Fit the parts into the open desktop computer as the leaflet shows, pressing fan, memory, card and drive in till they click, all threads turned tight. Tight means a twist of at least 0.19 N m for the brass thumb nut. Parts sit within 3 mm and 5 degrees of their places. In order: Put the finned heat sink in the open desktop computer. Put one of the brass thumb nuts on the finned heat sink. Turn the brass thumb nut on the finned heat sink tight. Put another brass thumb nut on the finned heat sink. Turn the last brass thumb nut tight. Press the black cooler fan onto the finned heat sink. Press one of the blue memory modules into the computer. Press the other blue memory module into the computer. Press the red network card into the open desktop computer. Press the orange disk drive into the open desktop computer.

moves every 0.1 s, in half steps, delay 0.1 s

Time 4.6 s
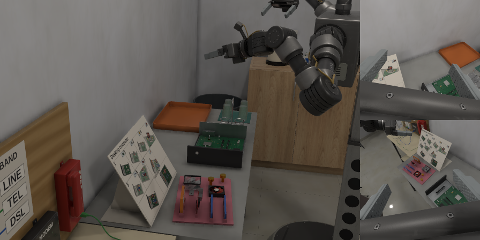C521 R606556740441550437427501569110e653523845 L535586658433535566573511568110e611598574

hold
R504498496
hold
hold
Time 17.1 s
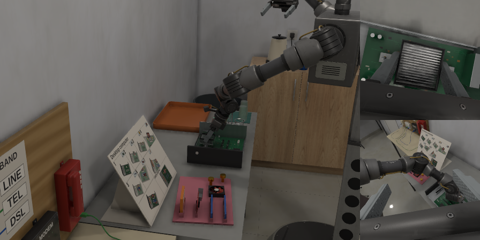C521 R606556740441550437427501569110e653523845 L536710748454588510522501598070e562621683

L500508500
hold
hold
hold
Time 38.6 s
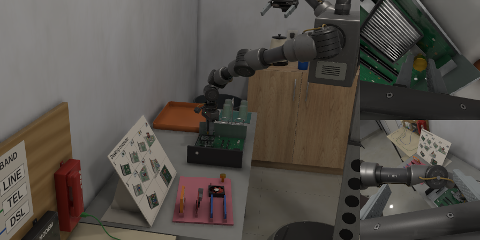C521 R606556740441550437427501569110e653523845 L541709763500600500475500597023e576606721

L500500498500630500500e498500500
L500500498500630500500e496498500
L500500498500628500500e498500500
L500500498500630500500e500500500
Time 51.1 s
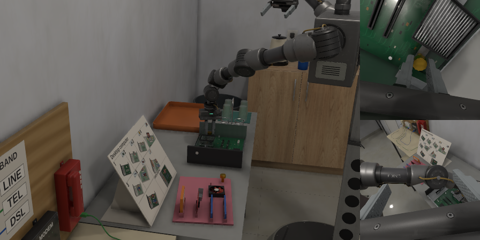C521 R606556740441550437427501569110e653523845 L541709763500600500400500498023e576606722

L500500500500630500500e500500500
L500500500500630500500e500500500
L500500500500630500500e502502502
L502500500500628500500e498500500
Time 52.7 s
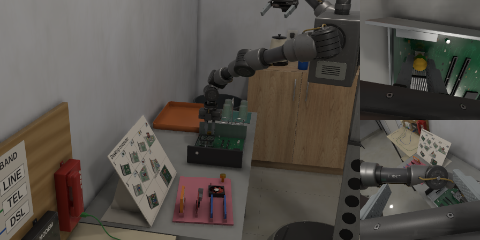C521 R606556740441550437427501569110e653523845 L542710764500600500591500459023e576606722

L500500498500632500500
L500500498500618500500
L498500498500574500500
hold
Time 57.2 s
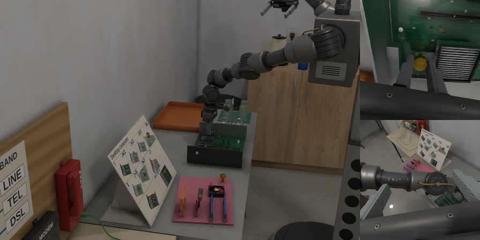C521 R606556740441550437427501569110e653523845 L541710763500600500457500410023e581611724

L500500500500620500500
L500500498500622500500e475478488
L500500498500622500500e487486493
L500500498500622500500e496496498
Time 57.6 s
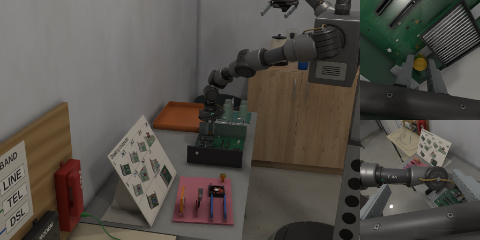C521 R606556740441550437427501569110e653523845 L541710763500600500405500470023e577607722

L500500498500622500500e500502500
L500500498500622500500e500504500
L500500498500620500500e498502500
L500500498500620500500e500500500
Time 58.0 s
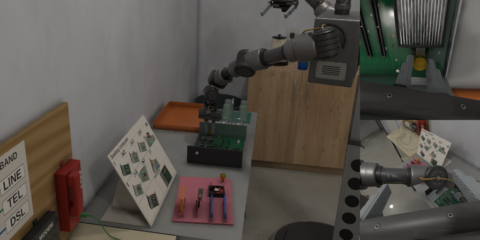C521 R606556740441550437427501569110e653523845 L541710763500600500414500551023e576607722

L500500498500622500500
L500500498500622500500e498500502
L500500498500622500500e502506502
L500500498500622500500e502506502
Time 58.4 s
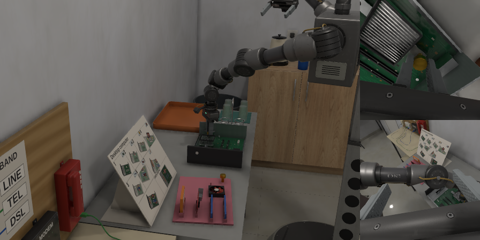C521 R606556740441550437427501569110e653523845 L541710763500600500480500598023e576606721

L500500498500622500500e498498502
L500500498500622500500e500500502
L500500498500622500500e500500502
L500500498500624500500e500500500
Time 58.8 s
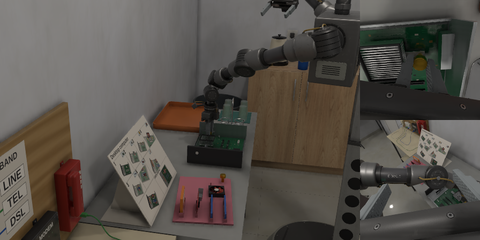C521 R606556740441550437427501569110e653523845 L541710763500600500559500581023e576607721

L500500498500622500500e498500500
L500500498500622500500e500502500
L500500498500622500500e500500500
L500500498500614500500e500498500
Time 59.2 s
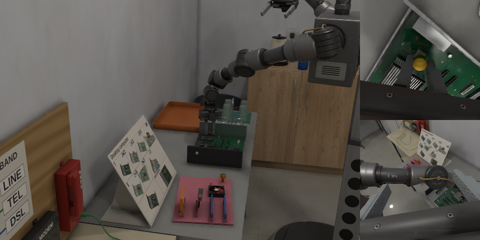C521 R606556740441550437427501569110e653523845 L541710763500600500600500509023e576607721

L500500498500600500500e502502500
L500500498500578500500
L500500498500556500500e500500500
L500500498500532500500
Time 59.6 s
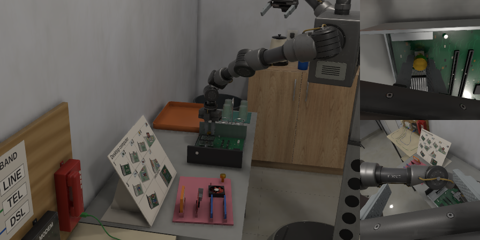C521 R606556740441550437427501569110e653523845 L541710763500600500586500449023e576607722

L500500498500514500500
hold
hold
L500500498500540500500e496496498
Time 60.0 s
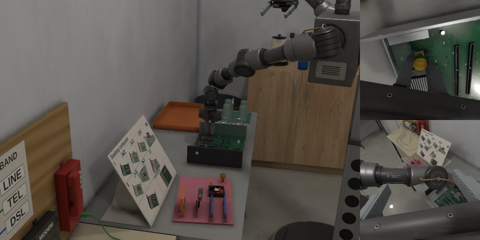C521 R606556740441550437427501569110e653523845 L541710763500600500580500440023e576606722

L500500498500578500500e494492497
L500500500500600500500
L500500498500596500500
L500500498500564500500
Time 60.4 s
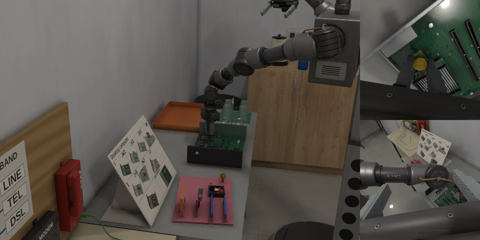C521 R606556740441550437427501569110e653523845 L541710763500600500542500409023e575605722

L500500498500530500500
hold
hold
L502500498500500500510
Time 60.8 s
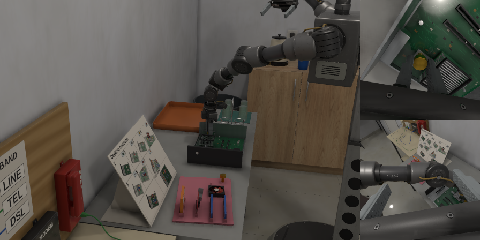C521 R606556740441550437427501569110e653523845 L541710763500600500523500403023e574603721

L502500498500500500508
hold
hold
L500498500
hold
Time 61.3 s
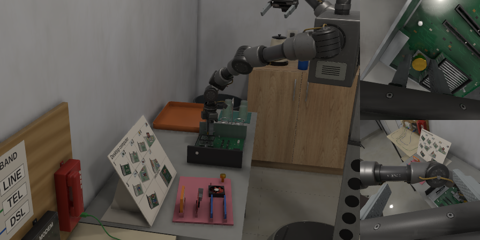C521 R606556740441550437427501569110e653523845 L542710763500600500523500403031e574603721

hold
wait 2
L500482500
L500466498
L499448488500494500500
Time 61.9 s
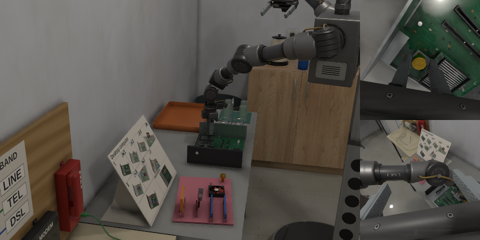C521 R606556740441550437427501569110e653523845 L541708763500600500523500403031e573602721

L503444470500486500500
L501448444502466502500
L501458420505448506503e422448399
L502472408509434511500e426474375
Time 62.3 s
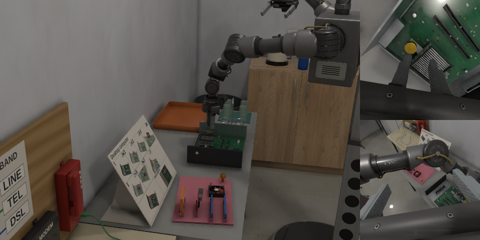C521 R606556740441550437427501569110e653523845 L542698756498600501537501407031e563589713

L500478408515428515505e437494368
L500486412521428518500e451506369
L497490413525428518500
L499492414527428518500
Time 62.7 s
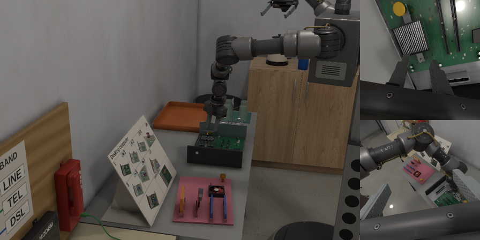C521 R606556740441550437427501569110e653523845 L542694738485598508575517436036e551585688

L499492414529428515503
L500496410529430511500
L500498406528428504500
L502498404526428496500
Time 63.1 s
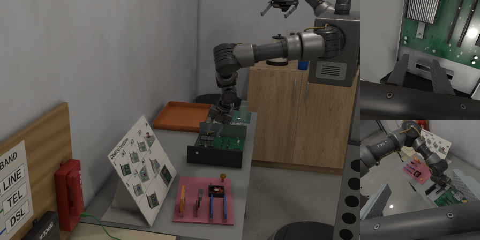C521 R606556740441550437427501569110e653523845 L542692720469594516593533485039e547589664

L504500404525428488503
L506502402520428482500
L508504404514430475500e516494411
L508504406509430471500e515486423
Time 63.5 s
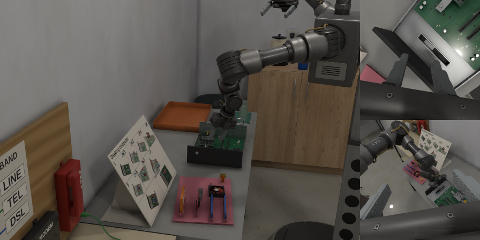C521 R606556740441550437427501569110e653523845 L543692700470594515590523537042e549591642

L510504407505430468500e518488435
L510504407501430468500e517486439
L512506407499430468500
L510506405496426472500
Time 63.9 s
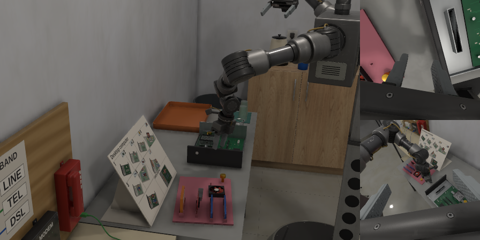C521 R606556740441550437427501569110e653523845 L545693682485599507565504576042e553589628

L510508405494428475500
L508512404493432483500
L506516408495442490500
L506524426498462496500
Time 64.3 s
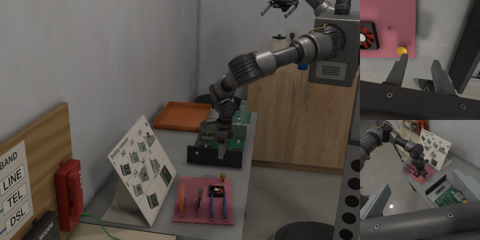C521 R606556740441550437427501569110e653523845 L547695663498600500522500597042e558588616

L502528452500480498500
L502528476
L499522494
L500514500
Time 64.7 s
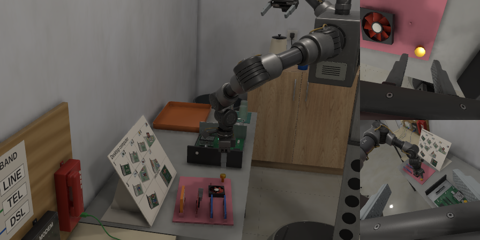C521 R606556740441550437427501569110e653523845 L548700654500600500509500600042e562590610

L500508502
hold
hold
hold
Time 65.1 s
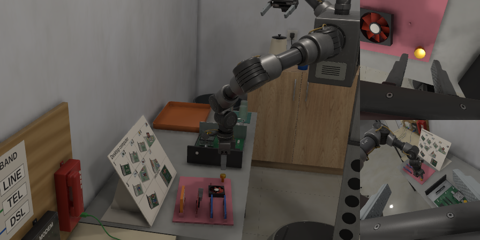C521 R606556740441550437427501569110e653523845 L548702654500600500509500600042e562591611

hold
hold
L500510500
L502520498
L504532498
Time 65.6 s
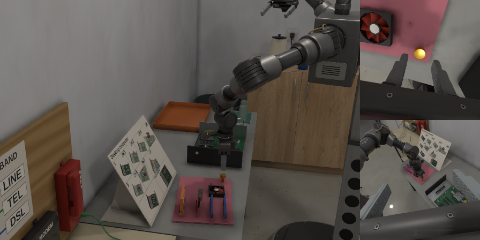C521 R606556740441550437427501569110e653523845 L548703654500600500509500600042e562592611

L502540500
L500540500e494520520
L500534500
L500522500
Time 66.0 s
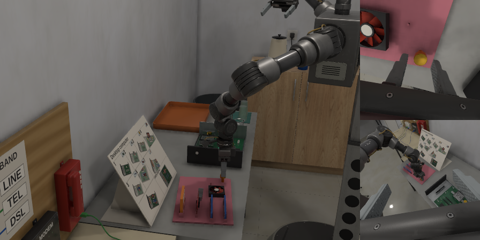C521 R606556740441550437427501569110e653523845 L548711654500600500509500600042e562596613

L502514500
L500506500
hold
hold
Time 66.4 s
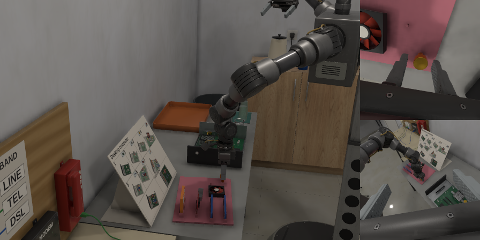C521 R606556740441550437427501569110e653523845 L548713654500600500509500600042e561597615

L500500500500500500460
L500500502500500500460
L500500500500500500460
L500498500500500500462
hold
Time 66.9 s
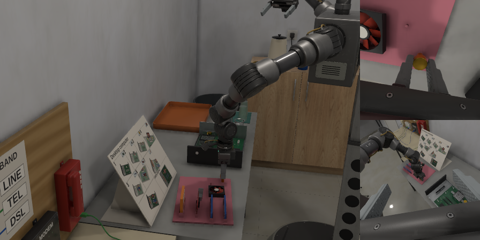C521 R606556740441550437427501569110e653523845 L548713654500600500509500600024e561598615

hold
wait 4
L500484500
L500464502500498500500
L499440506500488502500
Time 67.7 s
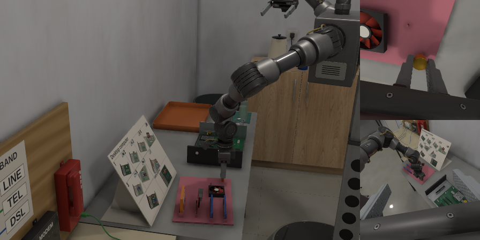C521 R606556740441550437427501569110e653523845 L548711654500600500509500600023e561597614

L499426512500474502500
L496426524502454504500
L493434536505436506500
L490446547509428513500
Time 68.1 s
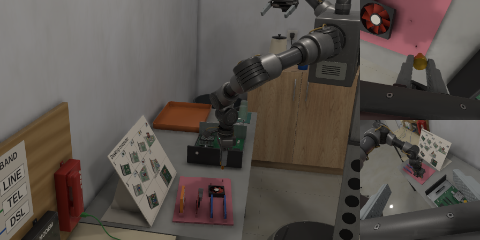C521 R606556740441550437427501569110e653523845 L548698657497600501486499599023e562591610

L487456555511426517500e489486511
L485466563516426519500
L482470565520428520500
L484478567523428518500
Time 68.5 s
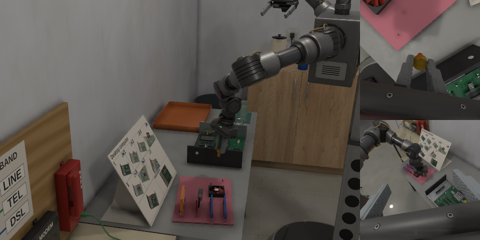C521 R606556740441550437427501569110e653523845 L544689669484599505441486579023e561588612

L484482569525426516500
L484486571527428514500
L484488571529428511500
L488492571528428504500e477516558
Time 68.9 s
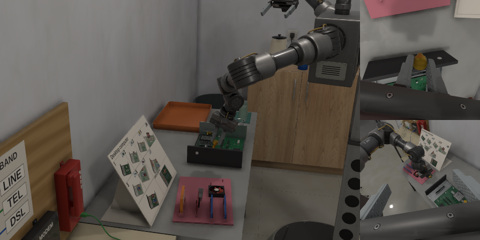C521 R606556740441550437427501569110e653523845 L541686682469595510413468538023e558591618

L488494573528426498500e474512568
L490498573525426490500
L490502571523428484500
L492502570520428478500
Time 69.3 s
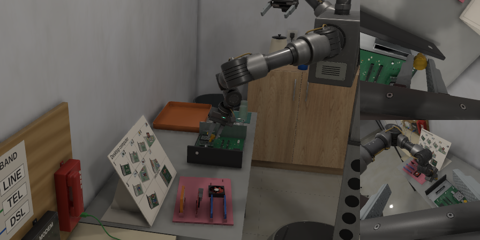C521 R606556740441550437427501569110e653523845 L538685697466593511407468485023e553594631

L494504568516428475500
L494506568512428473500
L496510566509428471500
L496512566505426470500e494506590
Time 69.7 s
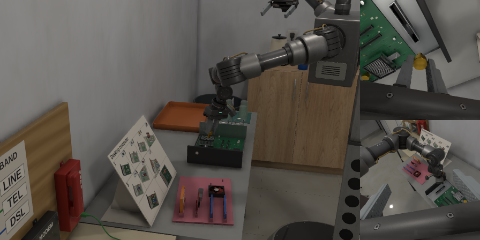C521 R606556740441550437428501569110e653523845 L537686710478597507422487439023e550597646

L497514564502426472500e496496594
L495518564500426476500e502502595
L495524562500426480500e508512589
L495534556499432488500
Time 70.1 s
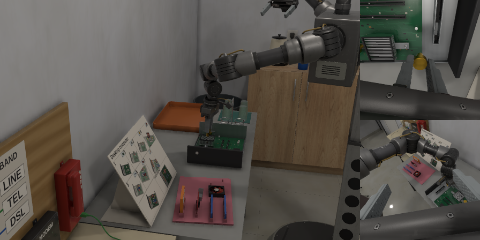C521 R606556740441550437428501569110e653523845 L536690723495600502461500408023e549598665

L496542550499442492500
L497550534498460496500
L496548518500476500500
L497538506
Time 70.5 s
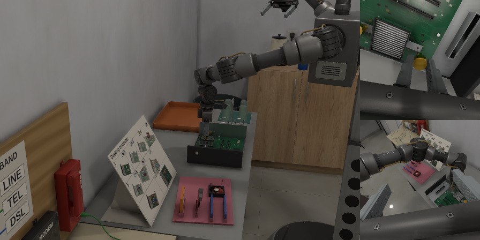C521 R606556740441550437428501569110e653523845 L535698732501600499496499400023e553604679

L500526502
L500514500
L500508500
L500502500500500500500
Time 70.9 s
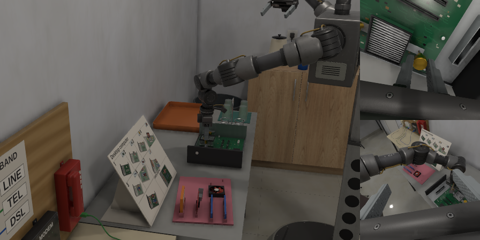C521 R606556740441550437427501569110e653523845 L535703732500600500499500400023e555608682

hold
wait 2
L500500498
L500504500
L500506500
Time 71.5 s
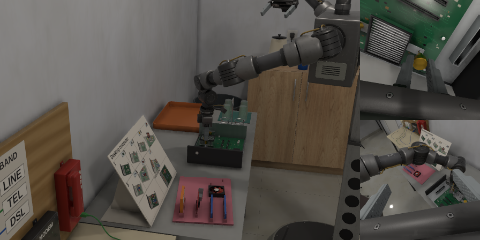C521 R606556740441550437427501569110e653523845 L535704732500600500499500400023e555608682

L500506500
L498506500
L500508500
L500510500
